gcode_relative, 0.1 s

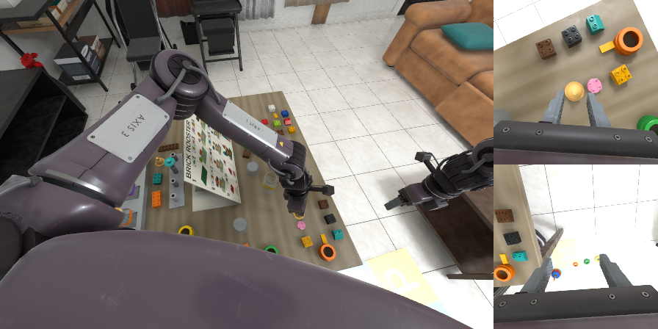R 465 -400 151, 0 0 -100, 41 -91 0, 74. L 404 -111 76, -2 -34 -94, -100 8 -1, 35. Base. Head 14 57. Camera 153 29 717, 50 13 -86, 25 -97 0

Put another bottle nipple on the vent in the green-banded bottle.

T1 G91 G1 X-0.4 Y0.2 Z0.3
T2 G91 G1 X-0.3 Y0.2 Z0.2
